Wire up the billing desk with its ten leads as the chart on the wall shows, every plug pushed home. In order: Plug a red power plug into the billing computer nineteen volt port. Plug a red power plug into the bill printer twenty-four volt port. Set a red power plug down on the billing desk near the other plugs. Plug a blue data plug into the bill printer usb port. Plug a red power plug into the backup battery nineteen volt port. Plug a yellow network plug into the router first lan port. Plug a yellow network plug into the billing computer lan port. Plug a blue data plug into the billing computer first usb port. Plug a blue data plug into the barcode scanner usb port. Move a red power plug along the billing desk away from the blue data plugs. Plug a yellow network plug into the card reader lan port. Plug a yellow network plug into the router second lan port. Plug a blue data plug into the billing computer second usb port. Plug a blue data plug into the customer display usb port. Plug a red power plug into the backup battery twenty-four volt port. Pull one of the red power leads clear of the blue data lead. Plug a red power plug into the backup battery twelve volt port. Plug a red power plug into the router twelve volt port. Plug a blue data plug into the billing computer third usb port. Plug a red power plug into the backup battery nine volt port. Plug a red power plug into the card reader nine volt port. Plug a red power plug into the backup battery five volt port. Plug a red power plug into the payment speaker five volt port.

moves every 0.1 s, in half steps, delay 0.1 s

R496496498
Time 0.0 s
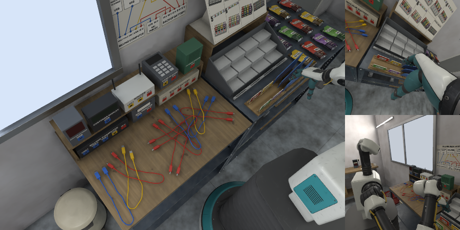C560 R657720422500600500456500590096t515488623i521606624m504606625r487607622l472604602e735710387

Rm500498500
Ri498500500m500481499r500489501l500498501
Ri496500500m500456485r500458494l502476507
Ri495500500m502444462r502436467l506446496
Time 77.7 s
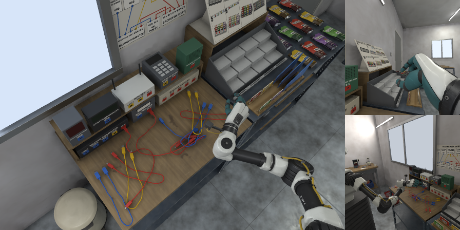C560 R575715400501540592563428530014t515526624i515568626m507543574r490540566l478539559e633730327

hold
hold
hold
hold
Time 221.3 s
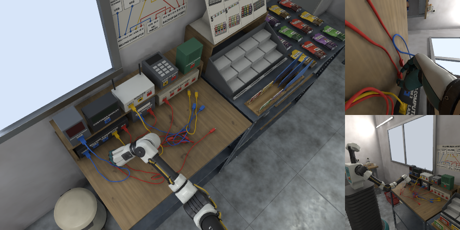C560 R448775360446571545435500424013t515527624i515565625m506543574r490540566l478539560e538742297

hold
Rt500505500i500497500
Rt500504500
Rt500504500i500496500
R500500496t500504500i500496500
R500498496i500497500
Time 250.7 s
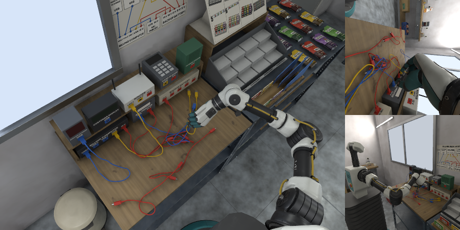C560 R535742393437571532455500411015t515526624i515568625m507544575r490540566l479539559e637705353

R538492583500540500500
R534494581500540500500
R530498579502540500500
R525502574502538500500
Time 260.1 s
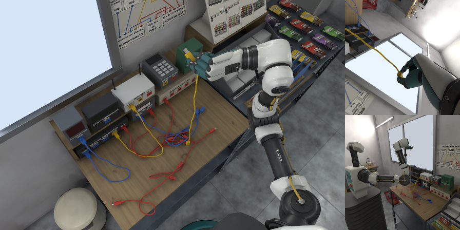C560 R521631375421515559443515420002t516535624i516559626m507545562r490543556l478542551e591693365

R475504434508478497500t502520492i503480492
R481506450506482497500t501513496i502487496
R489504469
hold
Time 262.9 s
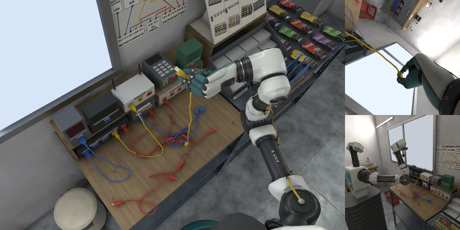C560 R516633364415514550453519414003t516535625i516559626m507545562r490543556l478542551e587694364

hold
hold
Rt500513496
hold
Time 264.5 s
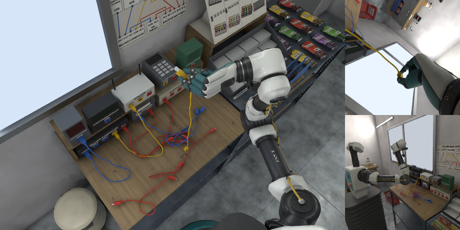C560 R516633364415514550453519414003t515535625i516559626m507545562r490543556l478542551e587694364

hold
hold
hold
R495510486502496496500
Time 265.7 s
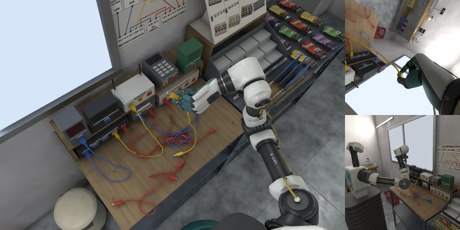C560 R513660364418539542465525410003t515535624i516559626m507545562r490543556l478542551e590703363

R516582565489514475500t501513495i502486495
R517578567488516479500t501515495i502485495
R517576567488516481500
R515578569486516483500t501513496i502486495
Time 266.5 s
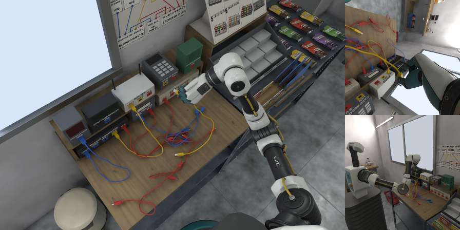C560 R520698395443568547451519415003t515535624i516559626m507545562r490543556l478542551e601713360

R515578569487520493500t502515495i503485495
R511582567487520495500
R504584566488520499500t502517494i502482493
R496584561488520501500t502519493i502479492
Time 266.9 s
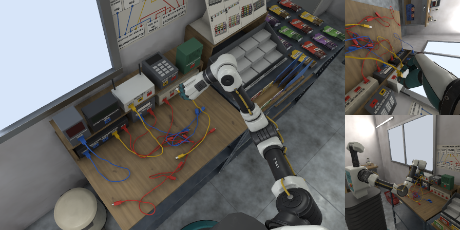C560 R522715410452574547440512421002t515535624i517560626m507545562r490543556l478542551e602717358

R487584554490520503500t503522491i503477490
R476578545493518507500t504524490i505475489
R470566539495516511500t504527488i505472487
R467542535499516512500t504526489
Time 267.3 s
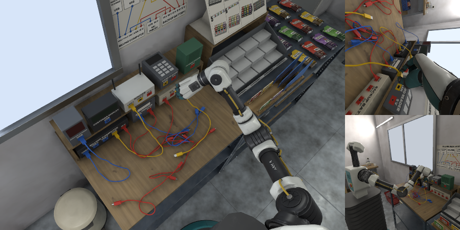C560 R518732421455576548431504428002t515536624i516559626m507545562r490543556l478542551e596722356

R469522533503514512500
R474506525505510510500
R481500516505508508500
R489496507503506506500t504523490i503476489
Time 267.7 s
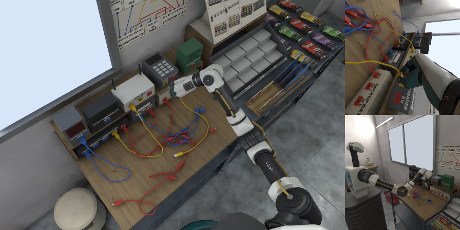C560 R513736427454572552425500434002t515536624i517559626m507545562r490543556l478542551e591723355

R494496505t504515495i502483494
R498496500502502502500t503512496i500486495
hold
Ri501486495
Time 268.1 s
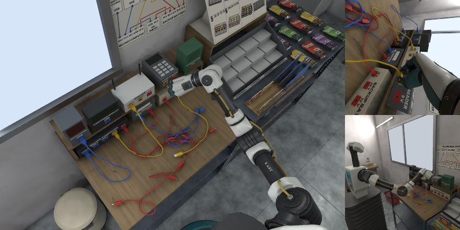C560 R512736428454571554424500435003t516535624i515559626m507545562r490543556l478542551e591723354

hold
hold
hold
R497496506498496500500
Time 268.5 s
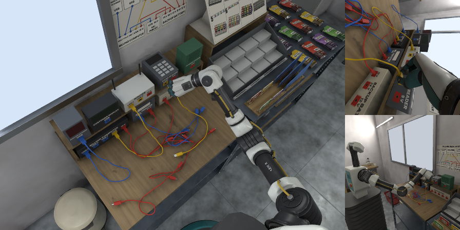C560 R512736428454571554424500435003t516535624i516560626m507545562r490543556l478542551e591723354

R491494513494492501500
R489494513496492500500
R491496507
R494496505
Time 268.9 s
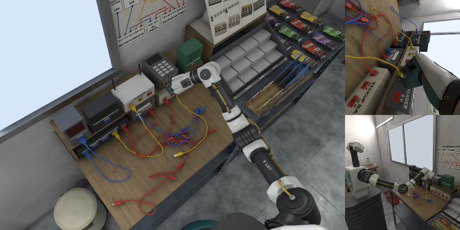C560 R510736430452572550427498432003t516535624i516560626m507545562r490543556l478542551e585718356

R494494503
hold
R498496498
Rt501516495i503484494
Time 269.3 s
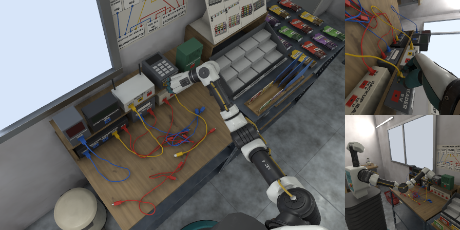C560 R510736431452572550427498432003t517535624i516559626m507545562r490543556l478542551e583717356

Rt500514496i502485495
Rt500517494i503482493
Rt501520492i504480492
Rt501522491i504478491
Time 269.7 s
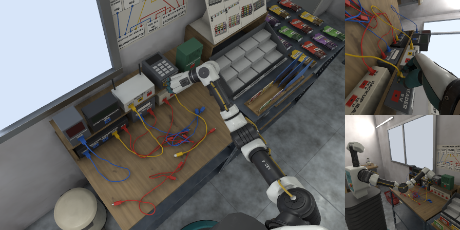C560 R510736431452572550427498432002t516535624i516559626m507545562r490543556l478542551e583717356

Rt501525490i504475489
Rt501522492i502477490
Rt501524490i503475489
Rt502527488i505473487
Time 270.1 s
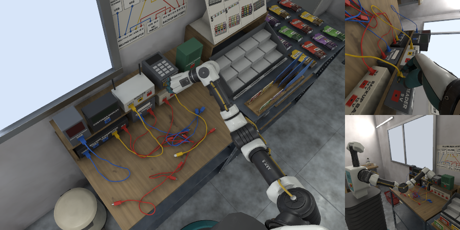C560 R510736431452572550427498432002t516535624i516559626m507545562r490543556l478542551e583717356

Ri505472487
R496494504496500500500t503534483i506466481
R491494511494498499500i507465481
R489494513494496501500
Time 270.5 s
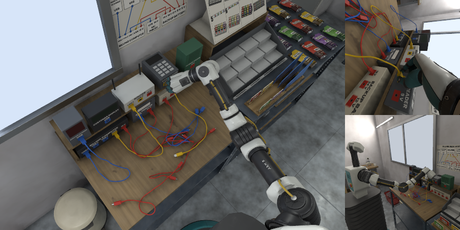C560 R509736432452573549427497432001t516536624i516559626m507545562r490543556l478542551e582716356

R491496509498498500500
R493498509
R491498511
R491498511
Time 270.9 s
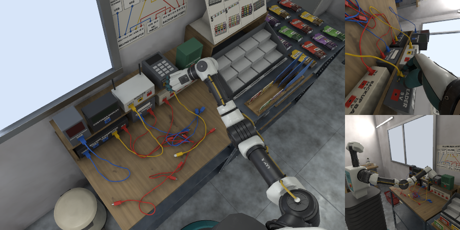C560 R508736433451574546428496431001t517536624i516559626m507545562r490543556l478542551e577710358

R495498509
hold
R495498507
R494496503
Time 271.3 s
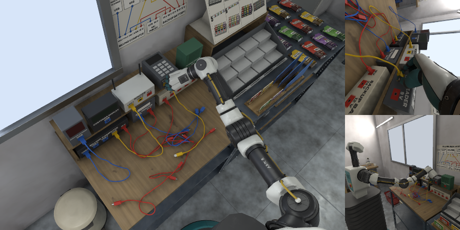C560 R508736434451574546428496431001t517537624i516559626m507545562r490543556l478542551e576709358

R496496498
R498496496
R499496494
R501496494
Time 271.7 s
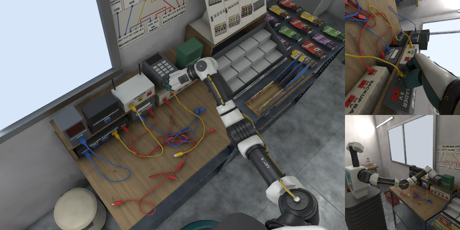C560 R508736433451574547428496431001t517536624i516559626m507545562r490543556l478542551e578711358

hold
R499494494i507464480
hold
hold
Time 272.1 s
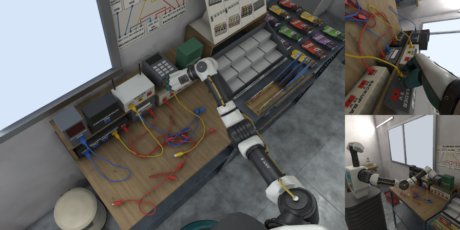C560 R508736433451574547428496431001t516536624i516559626m507545562r490543556l478542551e578712357

hold
Rt501523490i504475489
Rt500506498i501494498
Rt500499500i499502500
Rt500497500i499504500
Rt500494500i499506500m500500501r500499501l500500501
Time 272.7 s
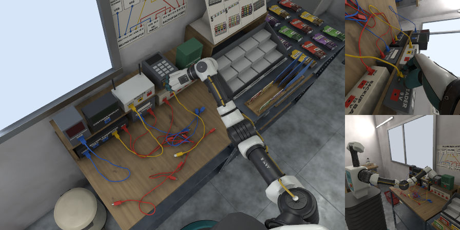C560 R508736433451574547428496431005t517533624i516561626m507545562r490543556l478542551e578712357

Rt499491500i499508500m500499505r500498504l501498503
Ri499505500m500499504l500499503
Rt499497500m500499507r500499507l501498505
Rm500500503r500499505l500499503
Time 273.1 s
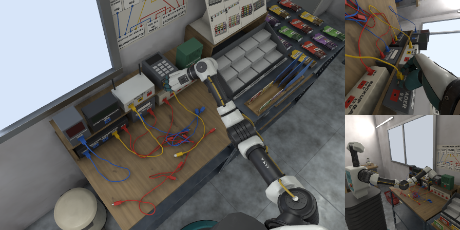C560 R508736433451574547428496431016t516525624i515568626m507544566r490541559l478540554e578712357

Rr500499504
R505494493m499500502r500500502l500500502
R514482483r500500502
R527472467r500500502
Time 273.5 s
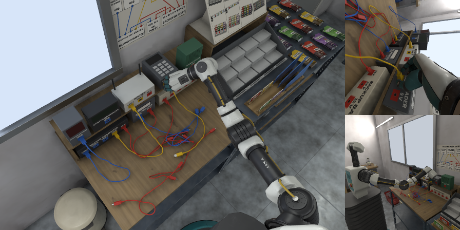C560 R508736433451574547428496431015t515526624i515568626m506544570r490540564l478539557e580713357

R541466452m500500502l501500502
R552468439m500500502
R559474428m500500502
R561480424m500500502
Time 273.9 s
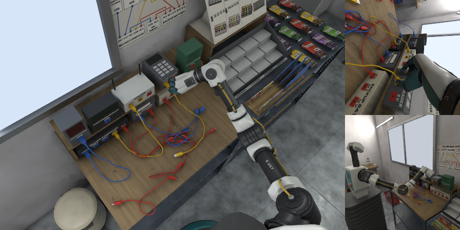C560 R517730423452574547427497431015t515526624i515568626m506543572r490540566l479539559e601721356

R557484426m500500502
R550486435
R543490444
R537492452
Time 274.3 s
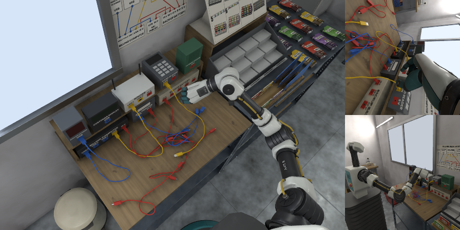C560 R528728411452573547427497431015t515526624i515568626m506543574r490540566l479539560e622716355

R529494463
R520494474
R509494485
hold
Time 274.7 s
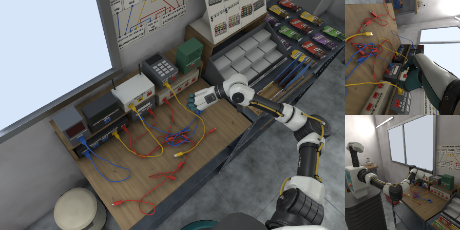C560 R534727403451574547428496431015t515526624i515568626m506543574r490540566l479539560e640691355

hold
hold
hold
hold
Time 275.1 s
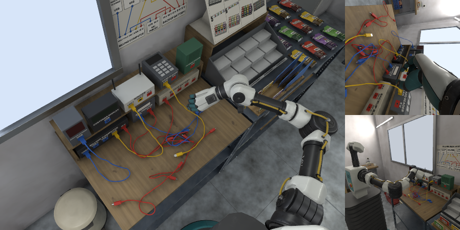C560 R534727402451574547428496431015t515526624i515568626m506543574r490540566l479539560e640691355

R500498498
R498498498
hold
R498498498
hold
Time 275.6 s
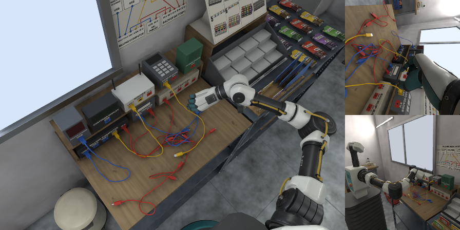C560 R534727403451574547428496431015t515526624i515568626m506543574r490540566l479539560e640692355

hold
hold
B499498502
B497493506
B495486510
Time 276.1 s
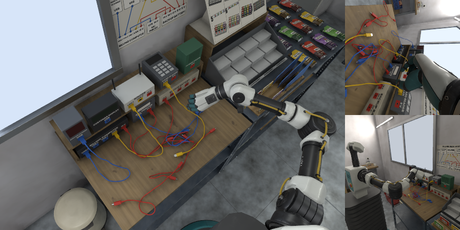C560 R534727403451574547428496431015t515526624i515568626m506543574r490540566l479539560e640692356

B492479515
B490474520
B488469524
B487465527
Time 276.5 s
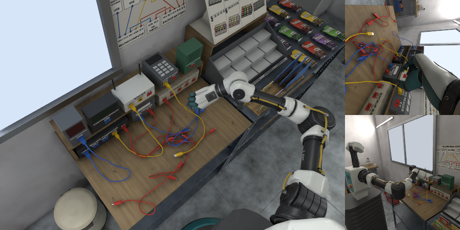C560 R534727406449574544431496427015t515526624i515568626m506543574r490540566l479539560e643692366

B486462529
B486461530
B486460530
B486462529
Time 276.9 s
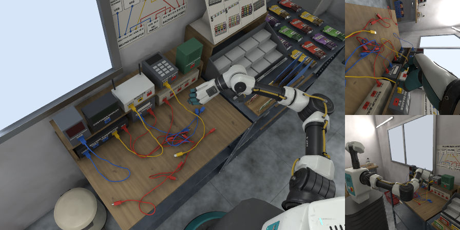C560 R535727412445574540438496422015t515526624i515568626m506543574r490540566l479539560e646692381

B487464528
B488466526
B489470522
B491477518
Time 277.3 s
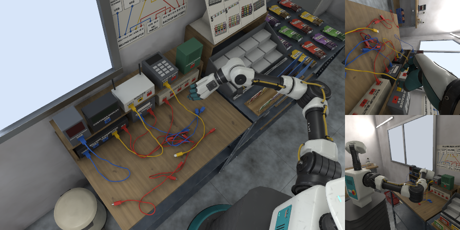C560 R534727417442574535445496417015t515526624i515568626m506543574r490540566l479539560e648692395

B493483514
B496489509
B498495503
hold
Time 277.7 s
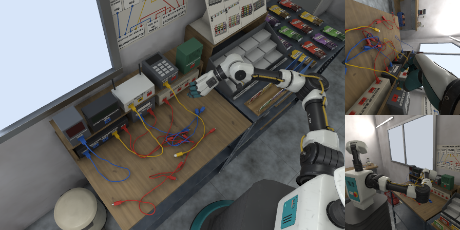C560 R534727419441573533447496415015t515526624i515568626m506543574r490540566l479539560e648692400

hold
hold
hold
R498506480500498500500
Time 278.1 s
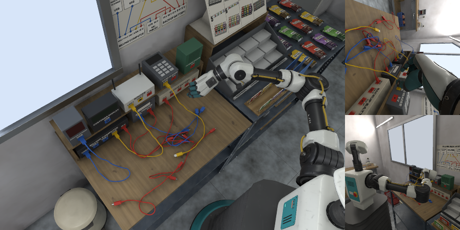C560 R534727419441574533447496415015t515526624i515568626m506543574r490540566l479539560e649692400

R494514456500496500500
R490524435502488500500
R487530425502480500500
R483536413502474502500
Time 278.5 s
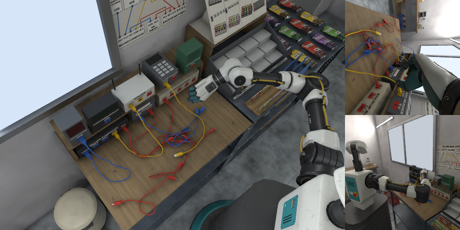C560 R533730412440574531451496413015t515526624i515568626m506543574r490540566l479539560e649693400

R483540407502468502500
R482542401502464502500
R482542403500464500500
R485542407500464500500
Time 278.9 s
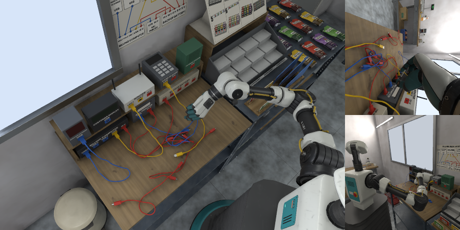C560 R529740391433572517473497404015t515526624i515568626m506543574r490540566l479539560e641720392

R485542413502462502500
R486542423502460502500
R488538435502462500500
R491536447502462500500
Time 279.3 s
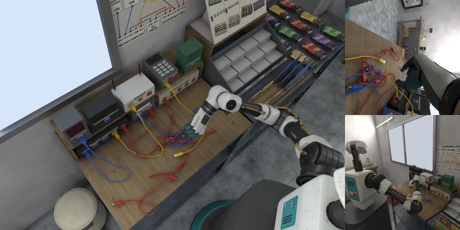C560 R526749374430572499500498400015t515526624i515568626m506543574r490540566l479539560e629738381

R492536459502464502500
R495534472500466502500
R496532480500470500500
R499536486500476500500
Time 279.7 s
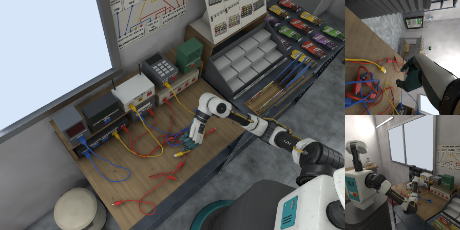C560 R525757366432571482525499403015t515526624i515568626m506543574r490540566l479539560e619745373

R499540490500484500500
R501534494502492500500
R500524496
R502514498
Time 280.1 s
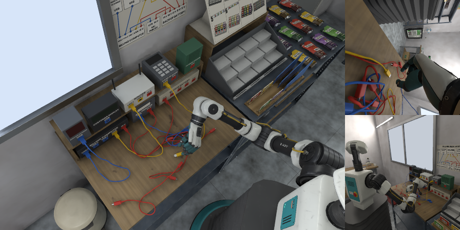C560 R525764364433571476534500406015t515526624i515568626m506543574r490540566l479539560e616747369

R502508498
R502502498500500500500
hold
hold
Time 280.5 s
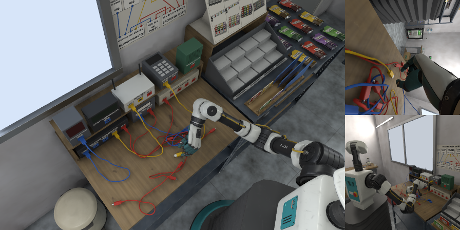C560 R525766364434571476534500406015t515526624i515568626m506543574r490540566l479539560e616748369

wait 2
R500506496
R500518496
R500526496
R500526498
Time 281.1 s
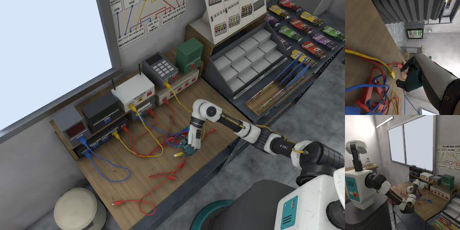C560 R525769364434571476534500406015t515526624i515568626m506543574r490540566l479539560e616749367

R500524496
R502522496
R502516498
R502512498
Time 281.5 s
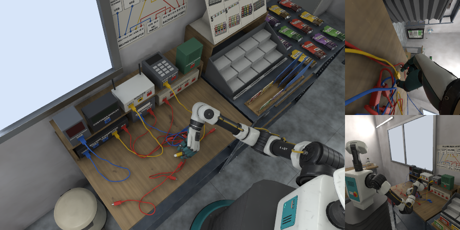C560 R524774364434571475535500406015t515526624i515568626m506543574r490540566l479539560e616750366

hold
hold
hold
R500498498t500505500i500493499
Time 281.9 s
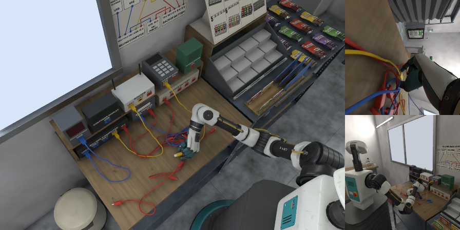C560 R525776364434571476534500406015t515526624i515568626m506543574r490540566l479539560e616750365

R500500498
hold
Rt501504500i501495500
Rt501504500
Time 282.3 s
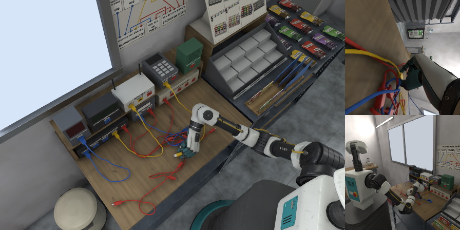C560 R524776364434571476535500406008t515530624i515563625m506543574r490540566l479539560e616750365

Rt501504500i501495500
Rt500504500i501493500
Rt500505500
Rt500505499i501493498
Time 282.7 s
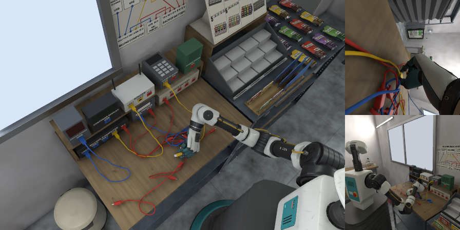C560 R525776363434571475535500406004t515533625i515561627m506543574r490540566l479539560e616750365

Rt502515495i503483493m500500497r500501498l500500498
Rt503524490i505474488r500500497
Rt503526489i505473487m500500497l501500497
Rt503527489i505472487m500500497r500500497
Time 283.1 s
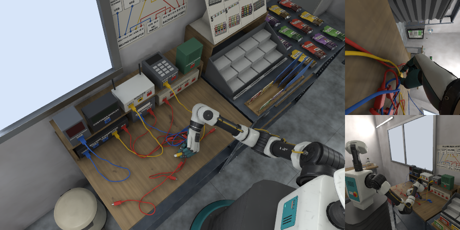C560 R524776363434571475535500406001t515535624i516559626m506544572r490540564l479539557e616750365

Rt503526489m500500497r500500497l501501498
R502500500m500500497l500500498
R502486500504498500500m500500497r500500497l500500498
R502466500508498499500
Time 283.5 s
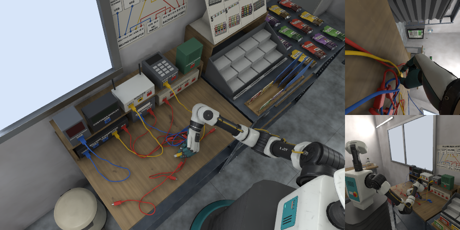C560 R525775364434571476535500406001t515536624i517559626m506544568r490540561l479540555e616750365

R500440498512498501500t503524490i504474488m500500497r500501497l500501498
R500422496516498500500t503516494i502481493m500500497r500501497l500501498
R495406492520500504500t502512496i501486495l500501498
R491394491521504508500m500501498r500501498l500501498
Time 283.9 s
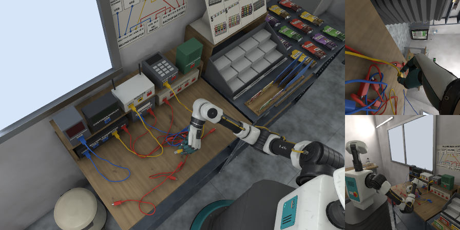C560 R524761364433572483536511407002t515535624i516559626m506544565r490541557l478541552e614748368

R489390489519506510500m500501498
R487388489517508514500t502514496i503485495r500501499
R485388487516512517500t502513496i502486495r500502499
R483390488514512519500t502515495i502485494
